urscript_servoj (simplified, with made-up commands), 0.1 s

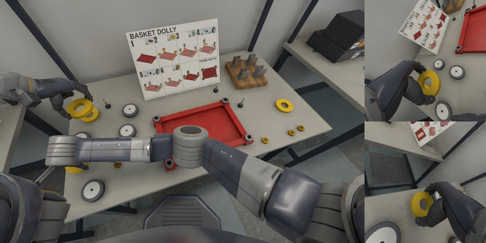R joints -50 63 -60 51 31 -62 34, 277 388 50, 0 0 -100, 46 89 0, 70, tips 15 5 124, 24 91 125, 6 90 125, -10 41 57, -22 41 51. L joints 88 69 -66 109 83 -82 -11, 420 352 194, 0 0 -100, -90 43 0, 68, tips 15 -6 124, 24 -89 126, 6 -90 125, -10 -43 56, -22 -42 51. Torso joints 551. Base. Head 0 57. Camera 102 3 598, 54 0 -84, 0 -100 0
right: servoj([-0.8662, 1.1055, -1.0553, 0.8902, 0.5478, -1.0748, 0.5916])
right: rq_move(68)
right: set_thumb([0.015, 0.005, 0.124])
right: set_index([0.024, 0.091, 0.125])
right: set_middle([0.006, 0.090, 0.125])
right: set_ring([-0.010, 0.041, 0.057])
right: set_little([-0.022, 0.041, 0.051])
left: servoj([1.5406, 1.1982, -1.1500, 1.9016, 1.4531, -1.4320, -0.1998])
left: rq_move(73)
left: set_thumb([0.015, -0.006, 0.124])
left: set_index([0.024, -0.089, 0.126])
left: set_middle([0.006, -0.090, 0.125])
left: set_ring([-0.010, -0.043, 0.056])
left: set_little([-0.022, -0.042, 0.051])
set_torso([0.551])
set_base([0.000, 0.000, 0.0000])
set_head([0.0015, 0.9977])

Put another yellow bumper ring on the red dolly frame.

right: servoj([-0.8588, 1.1020, -1.0560, 0.9020, 0.5458, -1.0772, 0.5931])
right: rq_move(108)
right: set_thumb([0.016, 0.029, 0.122])
right: set_index([0.023, 0.079, 0.125])
right: set_middle([0.006, 0.078, 0.124])
right: set_ring([-0.010, 0.042, 0.057])
right: set_little([-0.022, 0.042, 0.051])
left: servoj([1.5357, 1.2012, -1.1503, 1.9053, 1.4504, -1.4319, -0.1912])
left: rq_move(112)
left: set_thumb([0.016, -0.030, 0.122])
left: set_index([0.023, -0.078, 0.126])
left: set_middle([0.005, -0.077, 0.124])
left: set_ring([-0.011, -0.043, 0.056])
set_base([0.001, -0.005, -0.0001])
